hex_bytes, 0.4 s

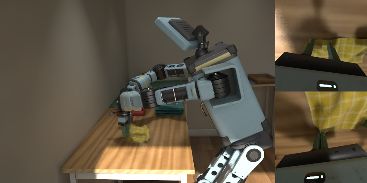R -99 609 1725, -1 100 0, -3 0 -100, 2. L -108 619 1559, 0 100 0, 34 0 94, 44. Base. Camera 1430, -1 22 98, 100 6 0

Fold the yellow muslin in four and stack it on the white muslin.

800800800800800800FDC8078197FC8008008009A0800800800
